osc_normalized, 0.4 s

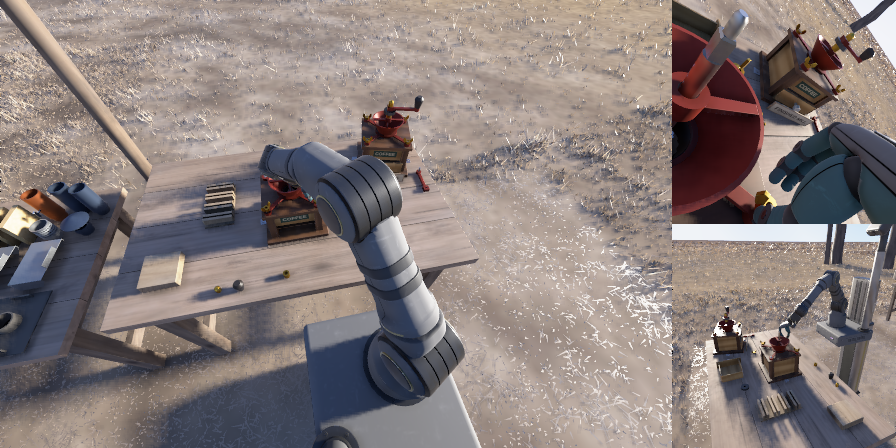R 531 103 957, -6 -4 -100, 60 -80 0, 22, tips 13 19 104, 18 52 105, 3 57 105. Base. Head -11 54. Camera 11 145 1525, 57 -12 -81, -20 -98 0

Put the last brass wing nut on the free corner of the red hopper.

[0.044, -0.248, 0.030, 0.011, -0.030, -0.097, 0.24, 0.002, 0.026, 0.003, 0.000, 0.000, 0.000, 0.000, 0.000, 0.000, 0.000, 0.000, 0.000, 0.000, 0.000]
